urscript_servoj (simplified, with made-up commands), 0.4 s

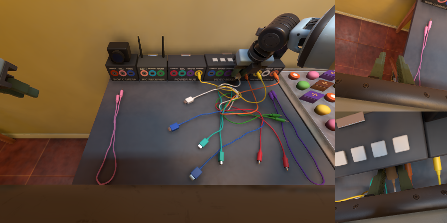R joints 132 44 -114 86 87 -61 45, 645 -295 56, 35 0 -94, 0 -100 -1, 27. L joints 151 79 -102 132 -88 89 -127, 419 348 186, 35 0 -94, 1 -100 0, 25. Torso joints 389. Base. Head 0 55. Camera 193 0 430, 57 0 -82, 0 -100 0
right: servoj([2.3058, 0.7629, -1.9961, 1.5089, 1.5165, -1.0622, 0.7791])
right: rq_move(193)
left: servoj([2.6344, 1.3862, -1.7752, 2.3074, -1.5380, 1.5473, -2.2140])
left: rq_move(197)
set_torso([0.389])
set_base([0.000, 0.000, 0.0000])
set_head([0.0012, 0.9644])

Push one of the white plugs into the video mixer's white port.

right: servoj([2.3291, 0.7785, -1.9876, 1.5470, 1.5110, -1.0827, 0.7952])
left: servoj([2.6350, 1.3874, -1.7747, 2.3086, -1.5376, 1.5481, -2.2139])
set_base([0.000, 0.000, -0.0002])
set_head([0.0008, 0.9631])
